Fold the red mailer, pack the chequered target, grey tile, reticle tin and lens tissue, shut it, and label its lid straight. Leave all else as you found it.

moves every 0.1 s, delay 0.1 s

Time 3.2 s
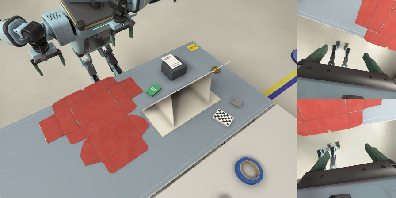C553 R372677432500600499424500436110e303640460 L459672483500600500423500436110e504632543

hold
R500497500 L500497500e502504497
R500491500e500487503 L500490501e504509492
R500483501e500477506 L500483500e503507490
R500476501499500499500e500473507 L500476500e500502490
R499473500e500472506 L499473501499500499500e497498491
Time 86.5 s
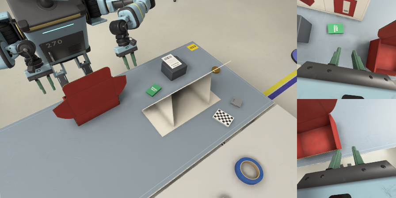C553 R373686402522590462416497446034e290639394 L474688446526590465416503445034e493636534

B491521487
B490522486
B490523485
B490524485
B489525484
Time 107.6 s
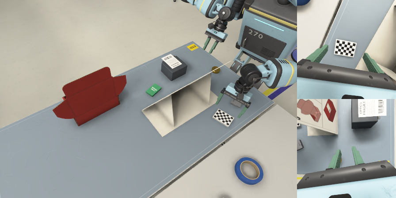C553 R583686481467590471430497571034e558639561 L596703386482596479425500566110e683645403

hold
hold
hold
L502514502500499500500e501503499
L504529504500498500500e501509498
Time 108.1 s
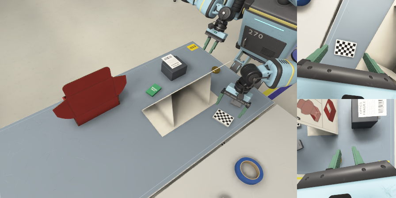C553 R583686481467590471430497571034e558639561 L596703385481596479425500566110e683645403

L503534503500498500500
L500531500
L499526499
L499519498
L499510498
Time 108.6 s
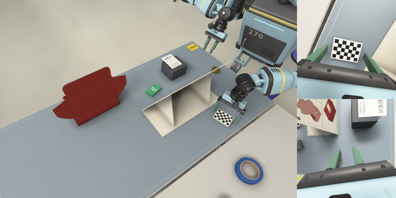C553 R583686481467590471430497571034e558639561 L597720386482596479424500565110e683652402

hold
hold
L500500501500500500470
hold
hold
hold
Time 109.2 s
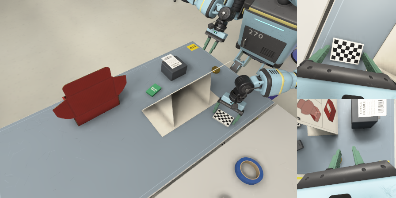C553 R583686481467590471430497571034e558639561 L597721386482596479424500565094e682654403

hold
hold
R509504483501499499540 L501489500
R519508465502497497540 L502477502
R526510453503496497540e508499443 L503466503e505479498
R529511448504496496535e514500439 L508463504e508476496
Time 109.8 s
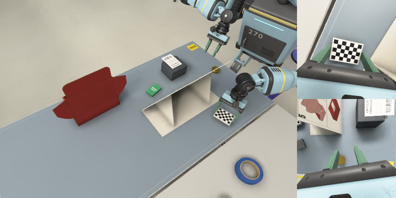C553 R587688474470591472428498569053e559639551 L597716386482596478424500565091e683651402

R530511446504496496500e519503438 L523469501
R530512445503496496500e522505443 L541481496
R531512445503496496500 L554483491
R531512445503496496500 L561481490
R530511446503496496500 L563481491
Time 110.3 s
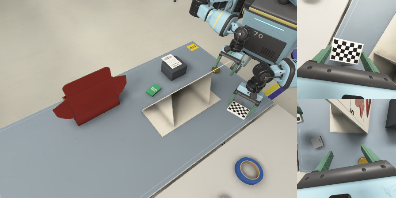C553 R602694444478595477423498564088e570641519 L613702386482596478424500565091e700641395

R528511448503496496500 L563480491e562492490
R525510454503496497500 L562481491e561492495
R522509460502497497500 L559482492
R518507466501497497500 L551485493
R514505474501498498500 L541488494
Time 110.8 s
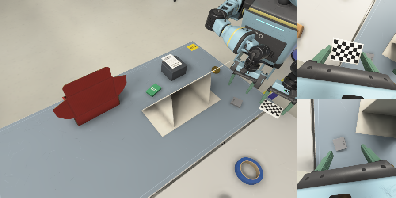C553 R617700417486597482419499559088e591647496 L647691381481596478424500565091e734638390

R507503485 L523493496
L508497499
hold
hold
hold
